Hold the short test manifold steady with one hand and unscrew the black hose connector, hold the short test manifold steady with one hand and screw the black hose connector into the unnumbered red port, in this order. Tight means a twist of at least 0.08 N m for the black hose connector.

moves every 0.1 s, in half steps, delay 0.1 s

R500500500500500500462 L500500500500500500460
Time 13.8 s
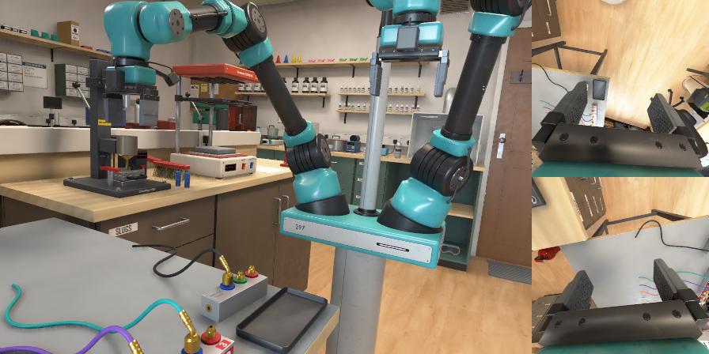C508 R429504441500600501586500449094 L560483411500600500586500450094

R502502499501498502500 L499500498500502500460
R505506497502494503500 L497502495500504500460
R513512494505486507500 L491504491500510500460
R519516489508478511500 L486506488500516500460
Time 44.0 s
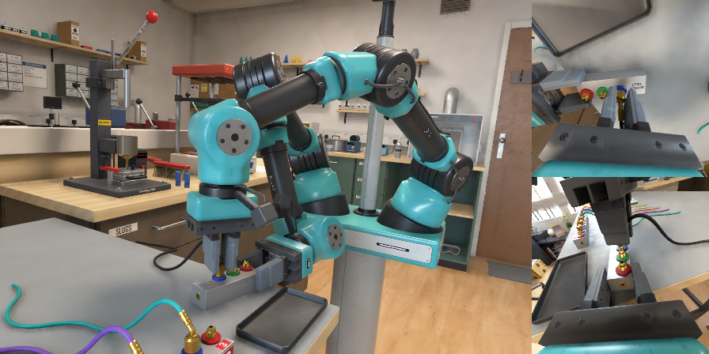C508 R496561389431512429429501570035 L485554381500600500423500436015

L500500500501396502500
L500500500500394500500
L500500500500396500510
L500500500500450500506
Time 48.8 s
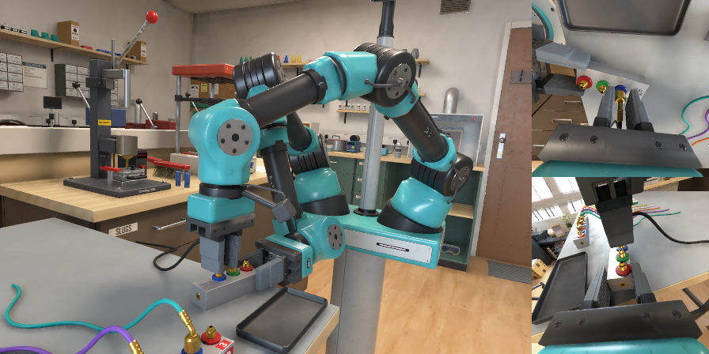C508 R496561389431512429428501570035 L485554381500600500424500435021

L500500500500604500500
L500500500498604501487
L500500500498550501500
L500500500500464500500
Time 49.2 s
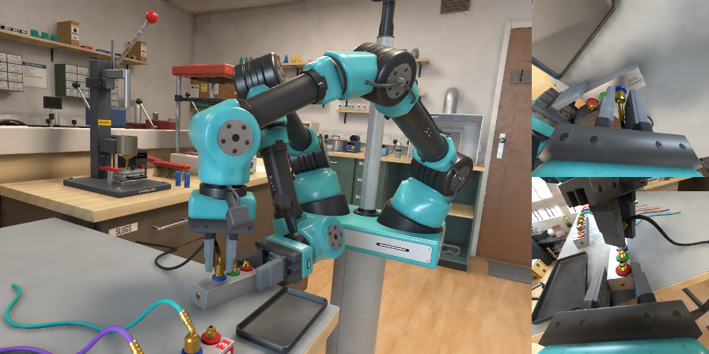C508 R496561389431512429429501570035 L485554381500600500400500492015

L500500500500410500500
L500500500500396500500
L500500500500396500500
L500500500500394500500
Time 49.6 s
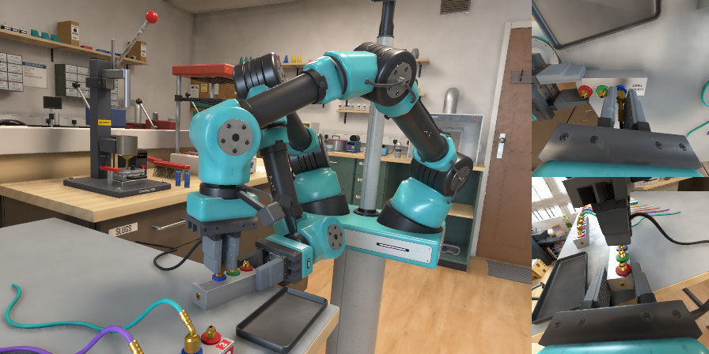C508 R496561389431512429428501570035 L485554381500600499431500428015

L500500500501394502500
L500500500501396502500
L500500500502422499510
L500500500502502499506
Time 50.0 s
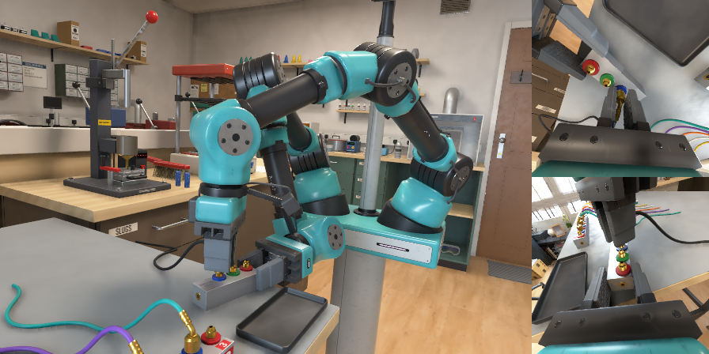C508 R496561389431512429428501570035 L485554381500600500491500400015

L500500500500572500500
L500500500500600500500
L500500500500606500500
L500500500500606500500
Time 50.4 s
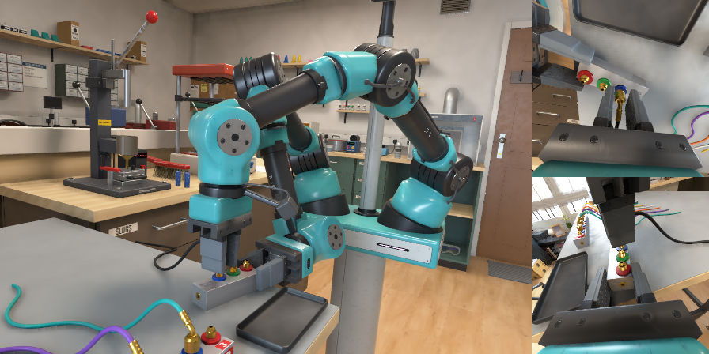C508 R496561389431512429428501570035 L485554381500600500436500424021

L500500500500604500500
L500500500500604500500
L500500500498600501487
L500500500498532501500
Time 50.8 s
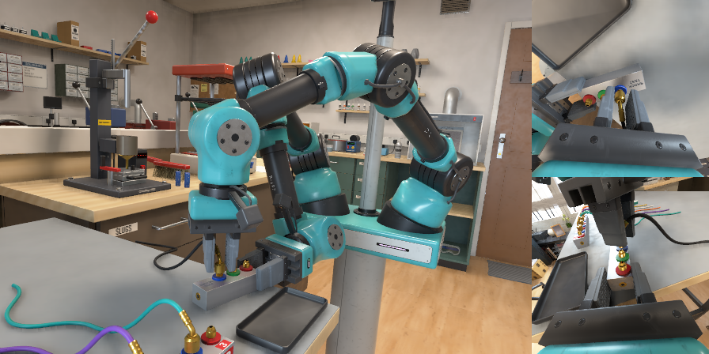C508 R496561389431512429428501570035 L485554381500600500400500491019

L500500500500450500500
L500500500500406500500
L500500500500396500500
L500500500500394500500
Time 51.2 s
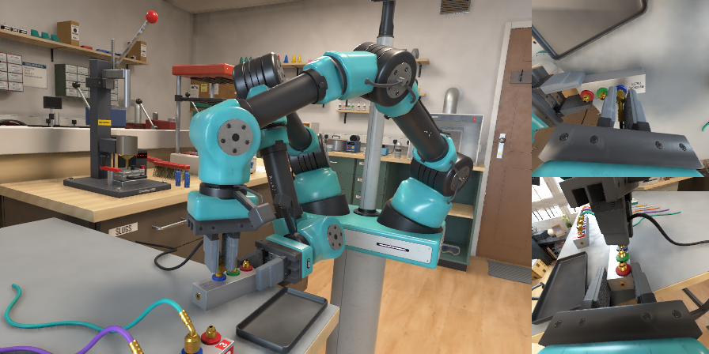C508 R496561389431512429428501570035 L485554381500600500420500440015

L500500500501396502500
L500500500501394502500
L500500500502396499500
L500500500502434499510
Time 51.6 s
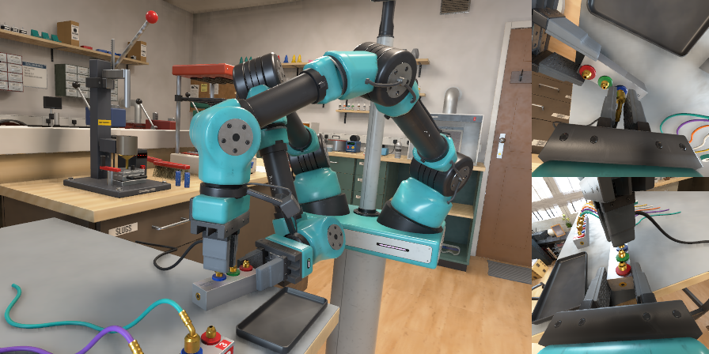C508 R496561389431512429428501570035 L485554381500600500487500401015

L500500500500518500506
L500500500500582500500
L500500500500604500500
L500500500500606500500
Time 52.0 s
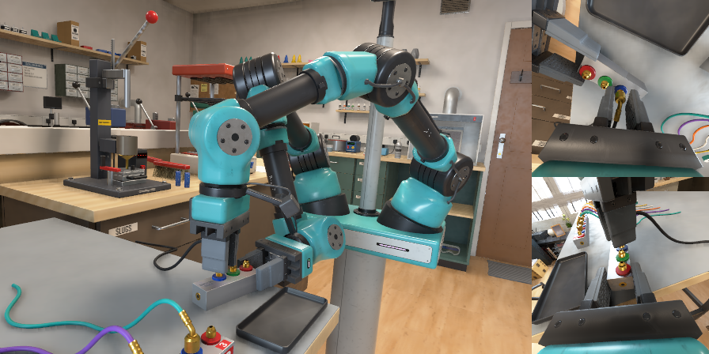C508 R496561389431512429428501570035 L485554381500600500448500415021

L500500500500604500500
L500500500500604500500
L500500500500604500500
L500500500500590500487
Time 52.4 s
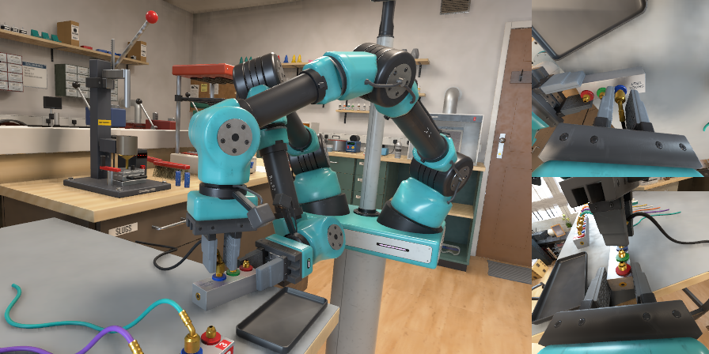C508 R496561389431512429428501570035 L485554381500600500403500477021

L500500500500518500500
L500500500498438501500
L500500500500400500500
L500500500500394500500
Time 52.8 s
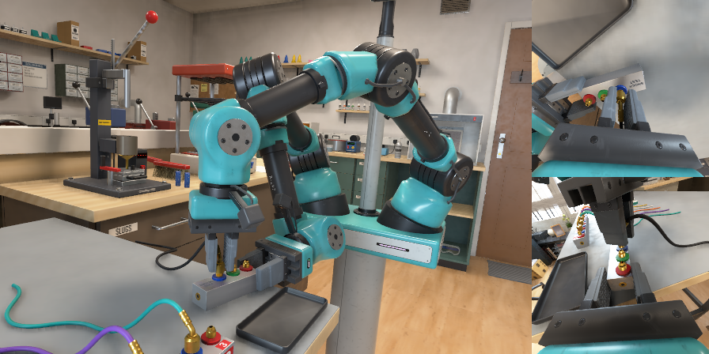C508 R496561389431512429428501570035 L485554381500600500412500453015

L500500500500396500500
L500500500500396500500
L500500500501394502500
L500498500501396502500
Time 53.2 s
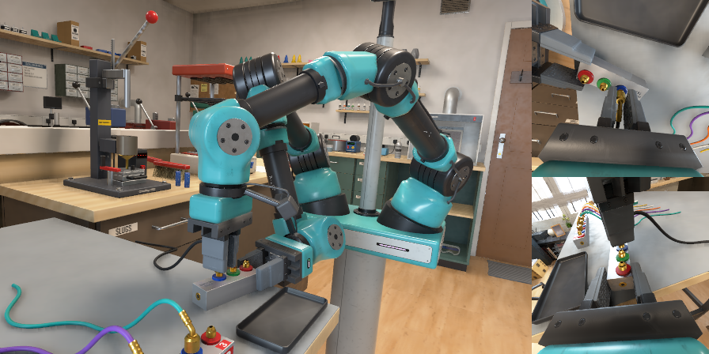C508 R496561389431512429428501570035 L485554381500600500462500407015

L500498500500424500500
L500496500500466500500
hold
L500496500
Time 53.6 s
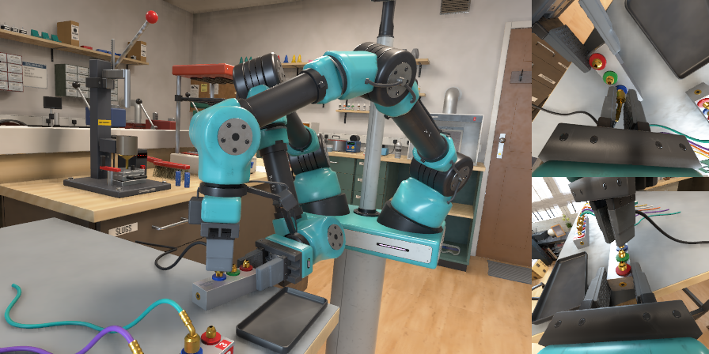C508 R496560389431512429429501570035 L485554381500600500507500400015

hold
hold
L500500500
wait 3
L500498500500542500510
L500496500500584500506
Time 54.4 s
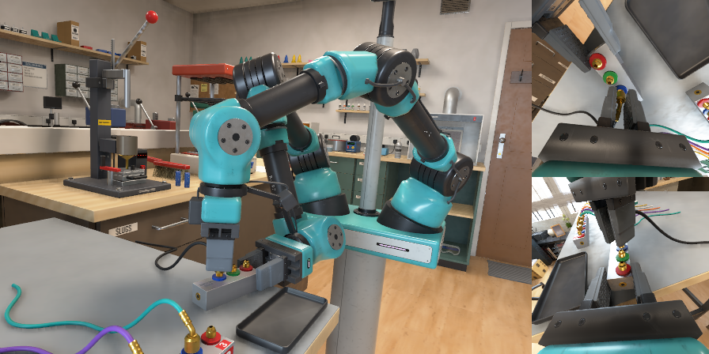C508 R496561389431512429429501570035 L485554381500600500494500400017

L500498500500600500500
L500502500499602498500
L500502500499604498500
L500502500500606500500
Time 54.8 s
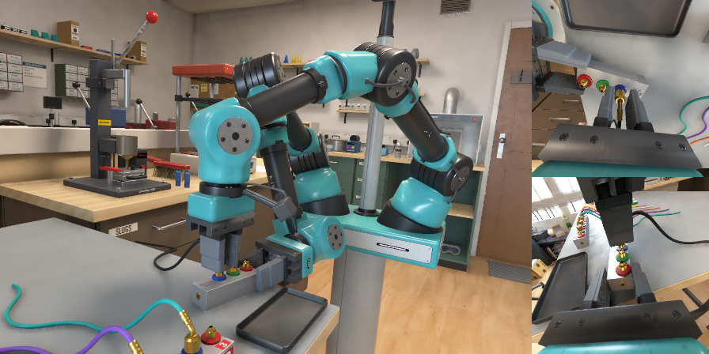C508 R496561389431512429429501570035 L485554381500600500426500433021

L500502500500606500500
L500502500500606500500
L501502502500558500487
L500502500500472500500
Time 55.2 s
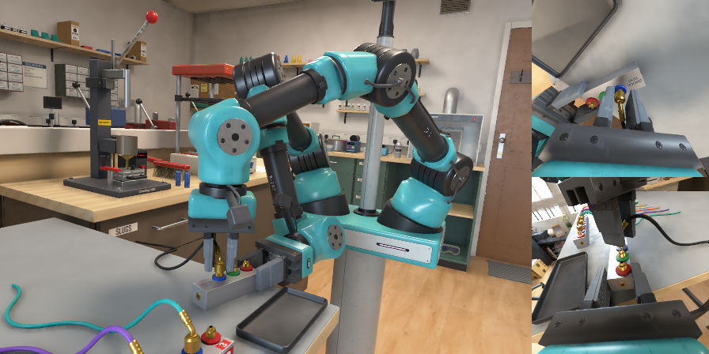C508 R496561389431512429428501570035 L485554381500600500400500492021

L500500500500414500500
L500500500500396500500
L500500500500394500500
L500500500500394500500
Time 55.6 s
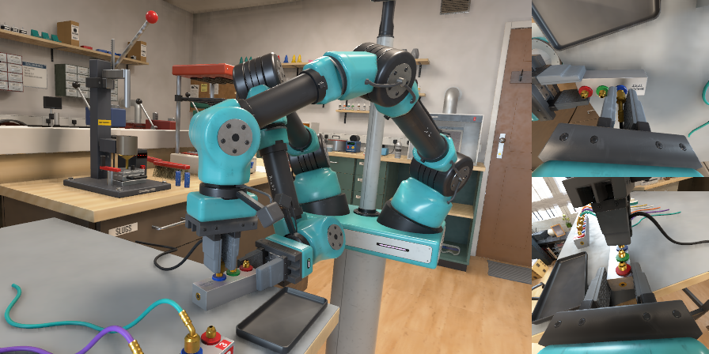C508 R496561389431512429428501570035 L485554381500600500429500429015

L500500500500394500500
L500498500500396500500
L500496500501406502500
L500496500501446502500
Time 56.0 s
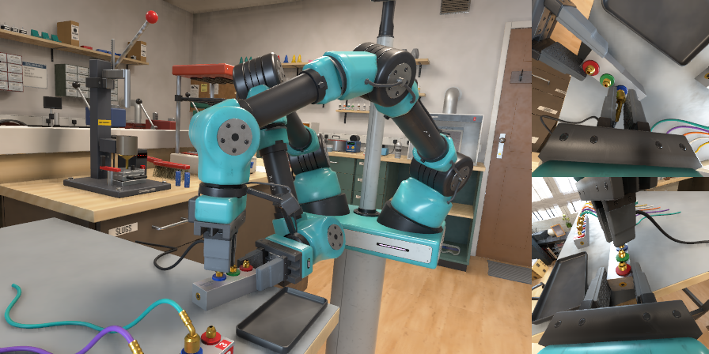C508 R496561389431512429428501570035 L485554381500600500499500400015

L500498500500482500500
L500498500
hold
hold
hold
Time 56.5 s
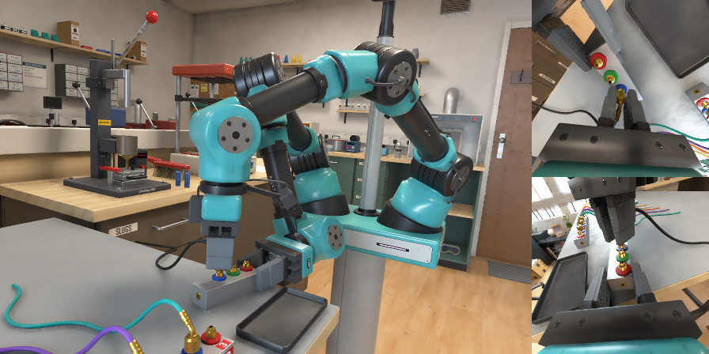C508 R496561389431512429428501570035 L485553381500600500506500400015

L500496500
L500490500
L500484500
L501484502
L511488512
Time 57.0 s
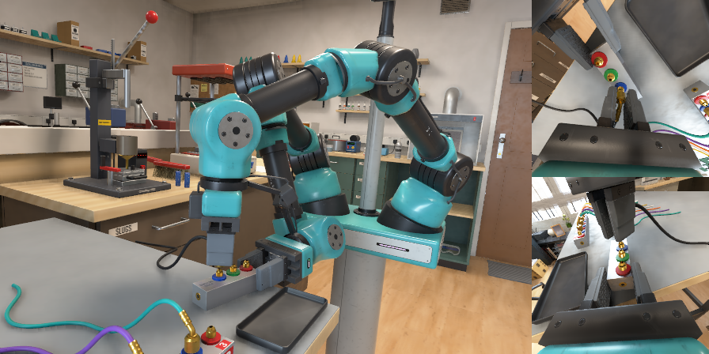C508 R496561389431512429428501570035 L485551381500600500506500400015

L523492525
L529496531
L530500532
L528504529
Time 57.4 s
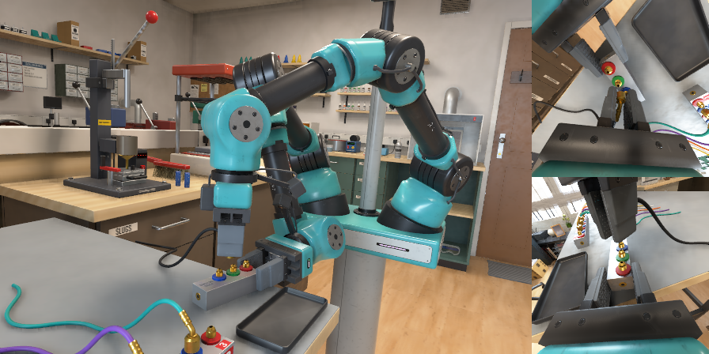C508 R496561389431512429428501570035 L490550387500600499506499400015

L522506524
L514510517
L509510509
L504508502
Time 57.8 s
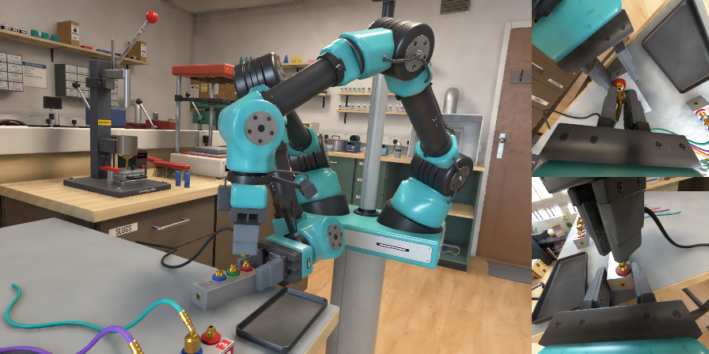C508 R496561389431512429428501570035 L494551391500600500506500400015

L500504500
hold
L500500500
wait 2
L500504500
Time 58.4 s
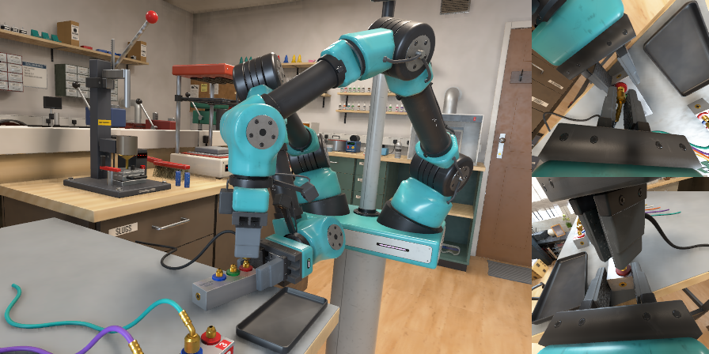C508 R496561389431512429428501570035 L495552391500600500506500400015

L500506500
L500508500
L500508500
L500508500
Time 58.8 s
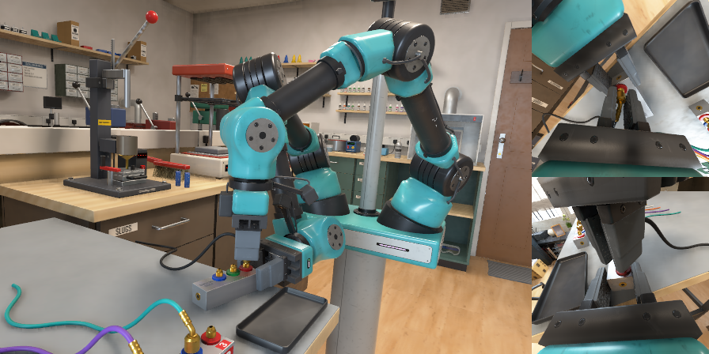C508 R496561389431512429428501570035 L495554391500600500506500400015

L500506500500506500500
L501504502500544500500
L501504502500584500500
L500504500499602498500
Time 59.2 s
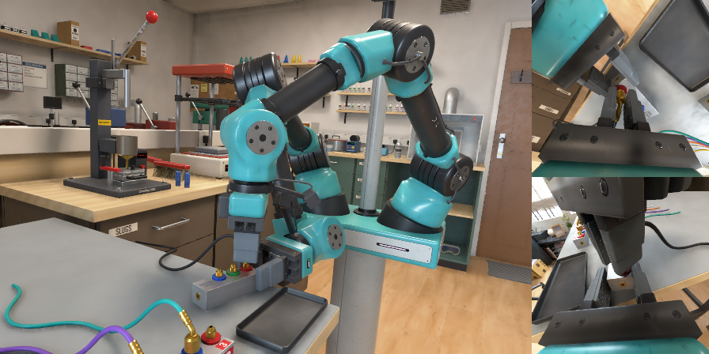C508 R496561389431512429428500570035 L495554391499600500475500403015

L500502500499606498500
R500500500500500500500 L500502500500606500500
L500502500500606500500
L500502500500606500500
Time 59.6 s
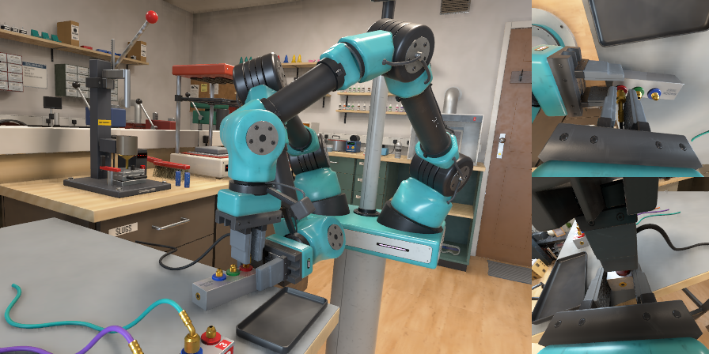C508 R496561389431512429429500570035 L495554391500600500413500450015

L500500500500606500500
L500498500498578501500
L500496500498534501500
hold
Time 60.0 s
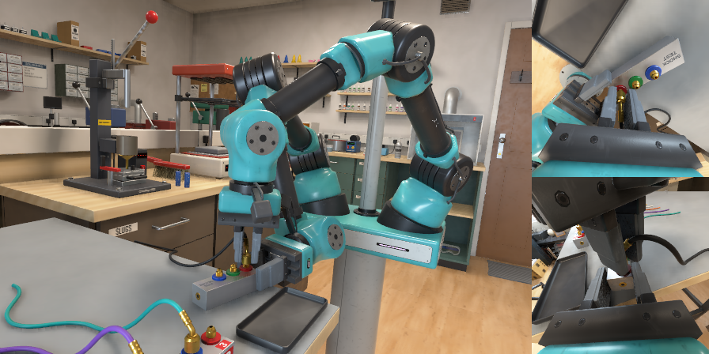C508 R496561389431512429429500570035 L495554391500600500400500503015

hold
L500496500500500500500
L500496500500490500510
L500496500500452500506
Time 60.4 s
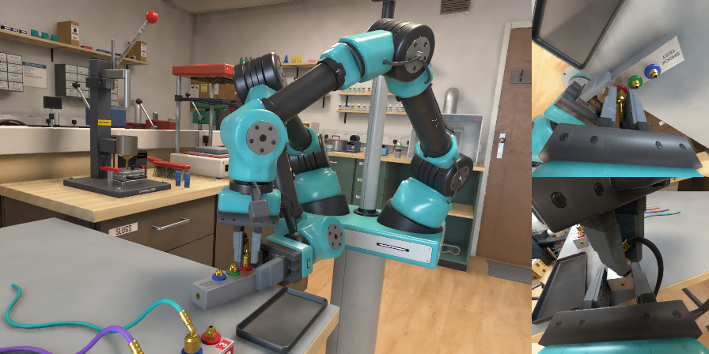C508 R496561389431512429428500570035 L495554391500600500400500501017

L500498500500414500500
L500502500500398500500
L500502500500396500500
L500502500501396502500
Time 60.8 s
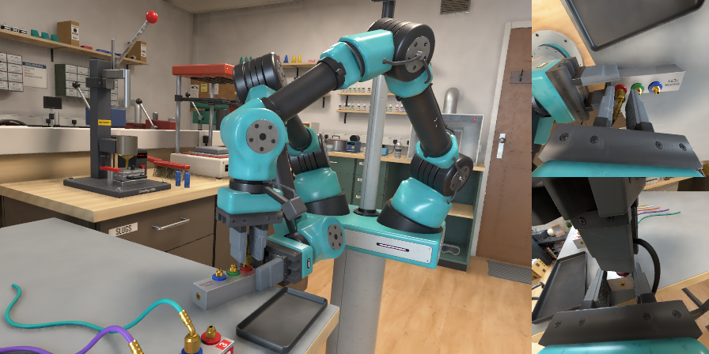C508 R496561389431512429428500570035 L495554391500600499424500435021

L500502500503394500500
L500502500502396499500
L500502500500398500488
L500500500500460500500
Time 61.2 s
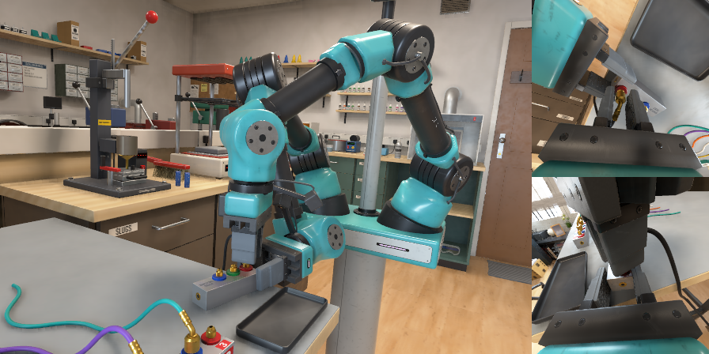C508 R496561389431512429428500570035 L495554391500600500493500400016

L500500500500544500500
L500500500500592500500
L500500500500604500500
L500500500500606500500
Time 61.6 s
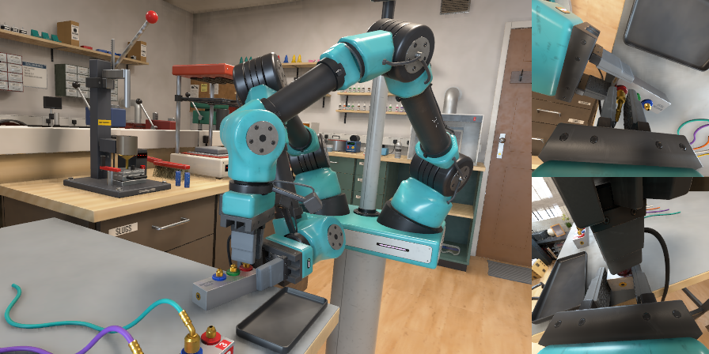C508 R496561389431512429428500570035 L495554391500600500444500417015

L500500500500604500500
L500500500498604501500
L500500500498604501500
L500500500499574498510
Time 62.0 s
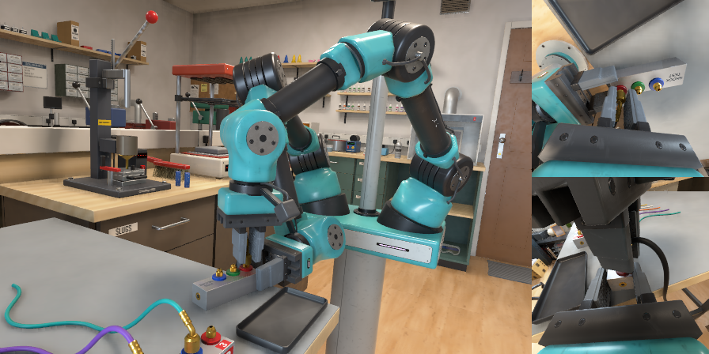C508 R496561389431512429429500570035 L495554391500600500401500483015

L500500500500490500506
L500500500500422500500
L500500500500398500500
L500500500500396500500
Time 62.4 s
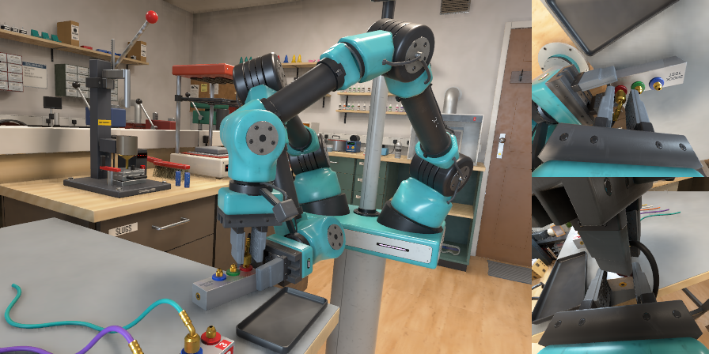C508 R496561389431512429428500570035 L495554391500600500415500448021

L500498500500394500500
L500500500500394500500
L500500500500396500500
L500500500501404502488
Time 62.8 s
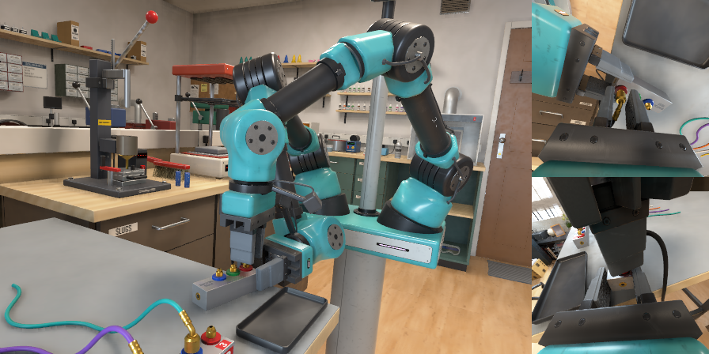C508 R496561389431512429428500570035 L495554391500600500478500403021

L500500500500474500500
L500500500500556500500
L500500500500598500500
L500500500500604500500
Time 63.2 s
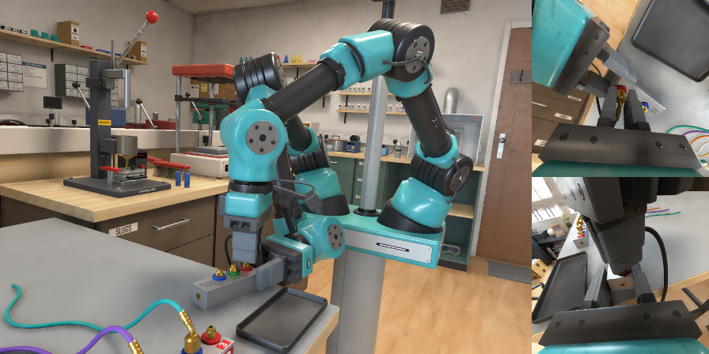C508 R496561389431512429429500570035 L495554391500600500458500409015

L500500500500606500500
L500500500500606500500
L500500500497606500500
L500500500498604501500
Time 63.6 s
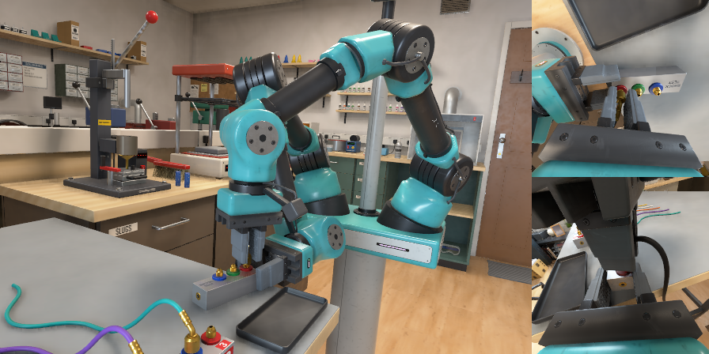C508 R496561389431512429429500570035 L495554391500600500405500468015

L500500500500556500510
L500500500500472500506
L500500500500414500500
L500500500500398500500
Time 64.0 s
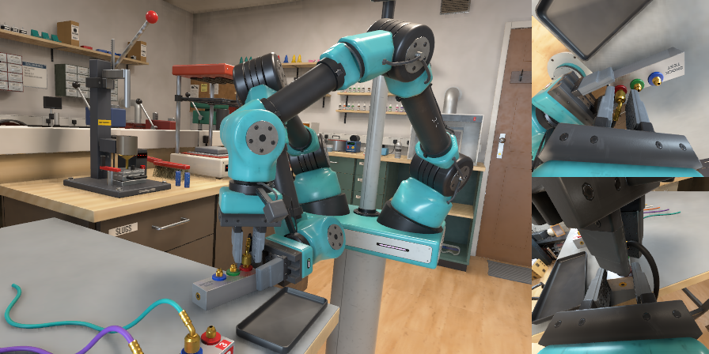C508 R496561389431512429429500570035 L495554391500600500408500462021

L500500500500396500500
L500500500501394502500
L500500500501396502500
L500500500500394500500
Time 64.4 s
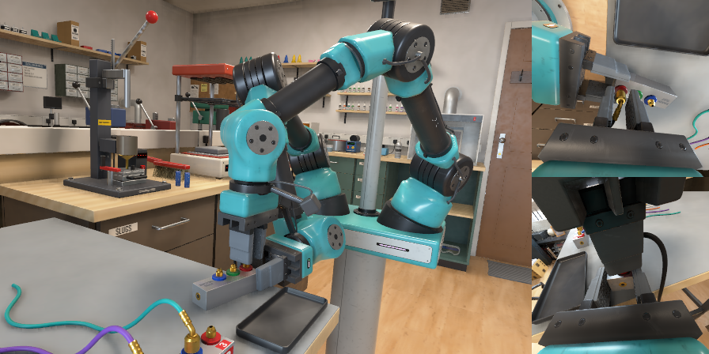C508 R496561389431512429429500570035 L495554391499600500463500407021

L500500500500416500488
L500500500500492500500
L500500500500568500500
L500500500500600500500
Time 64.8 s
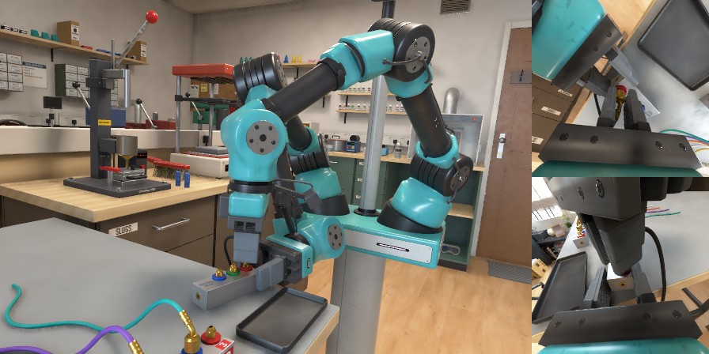C508 R496561389431512429429500570035 L495554391500600500472500404015

L500500500500604500500
L500500500499606498500
L500500500499606498500
L500500500500606500500
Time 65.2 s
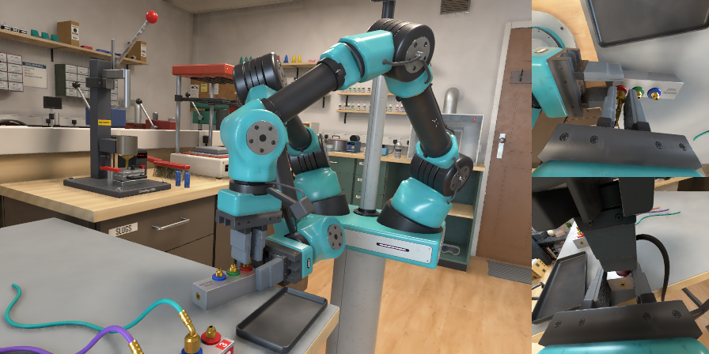C508 R496561389431512429429500570035 L495554391500600500412500453015

L500500500500602500510
L500500500500542500506
L500500500500456500500
L500500500500408500500
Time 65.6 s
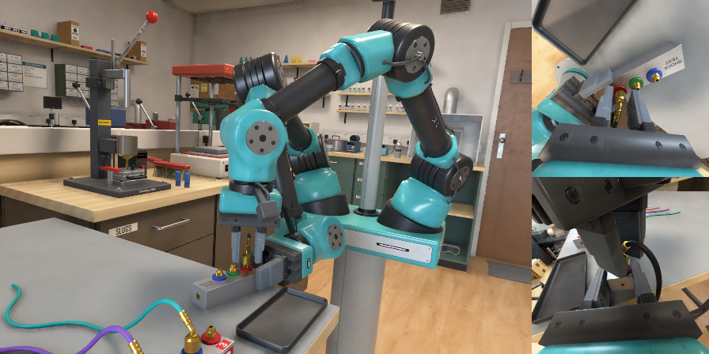C508 R496561389431512429429500570035 L495554391500600500401500486021

L500500500500396500500
L500500500500394500500
L500500500500394500500
L500500500500396500500
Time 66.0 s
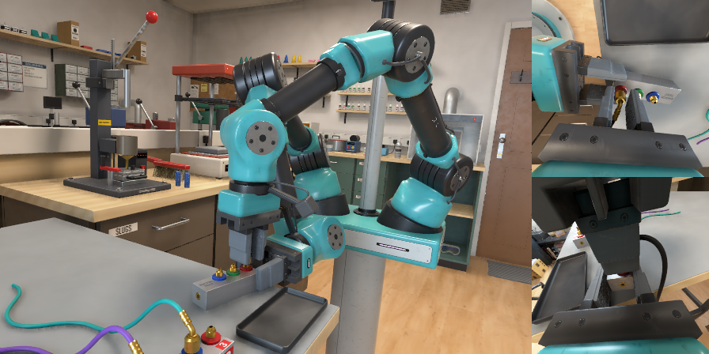C508 R496561389431512429429500570035 L495554391500600500448500415021

L500500500501394502500
L498500501501428502488
L500500500500510500500
L500500500499578498500
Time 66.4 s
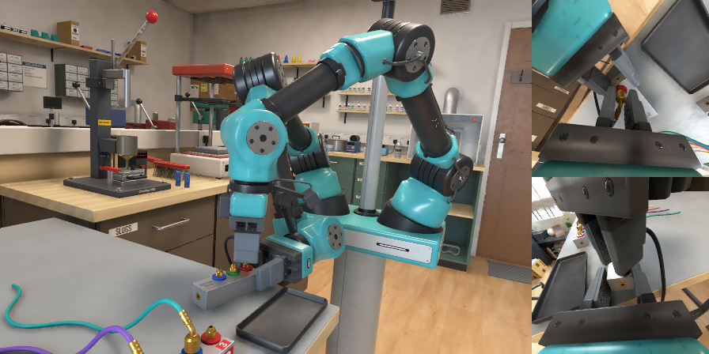C508 R496561389431512429429500570035 L495554391500600500487500401015

L500500500499604498500
L500500500500606500500
L500500500500606500500
L500500500500604500500
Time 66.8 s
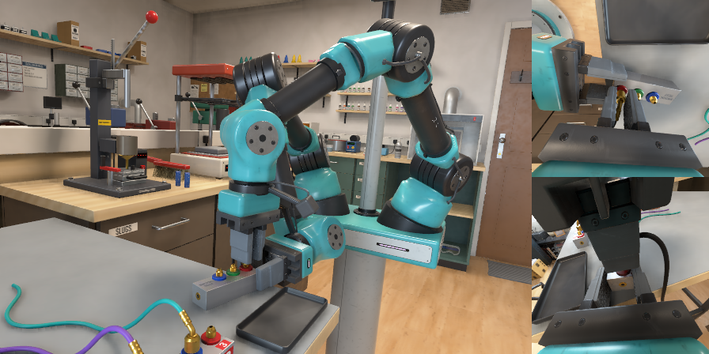C508 R496561389431512429429500570035 L495554391500600500420500440015

L500500500500604500500
L500500500500600500500
L500500500498566501500
hold
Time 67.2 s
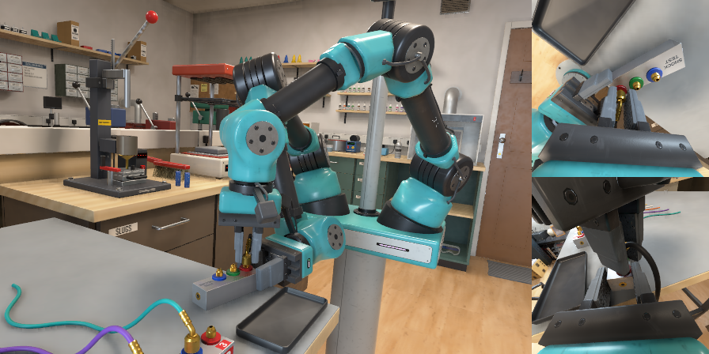C508 R496561389431512429429500570035 L495554391500600500400500502015

L500500500500504500500
hold
hold
hold
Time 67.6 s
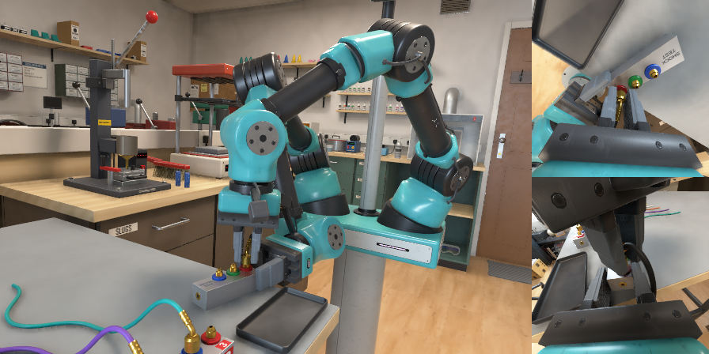C508 R496561389431512429429500570035 L495554391500600500400500504015

L500500500500456500510
L500500500500410500506
L500500500500396500500
L500500500500396500500
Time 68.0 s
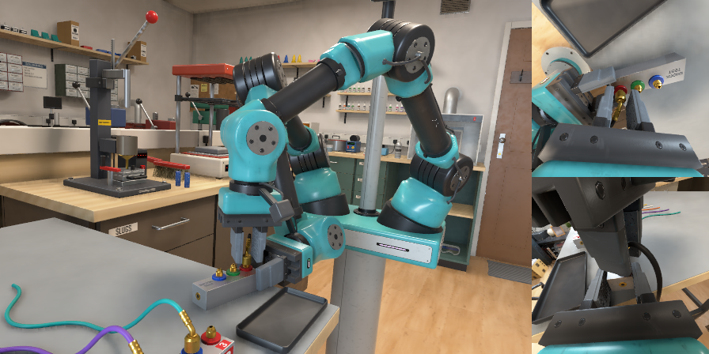C508 R496561389431512429429500570035 L495554391500600500412500453021

L500500500500396500500
L500498500503394500500
L500500500503396500500
L500500500500396500488
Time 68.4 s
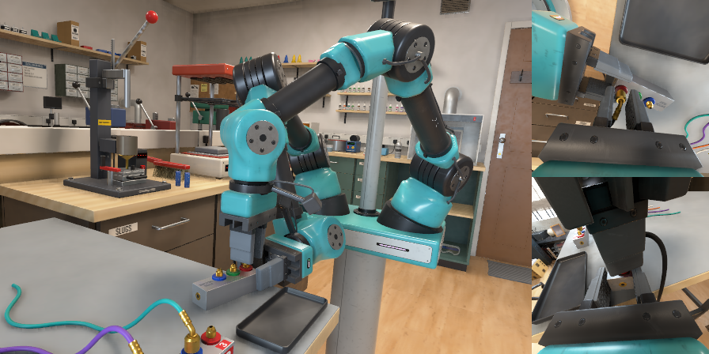C508 R496561389431512429429500570035 L495554391500600500472500404021

L500500500500450500500
L500500500500534500500
L500500500500590500500
L500500500499606498500
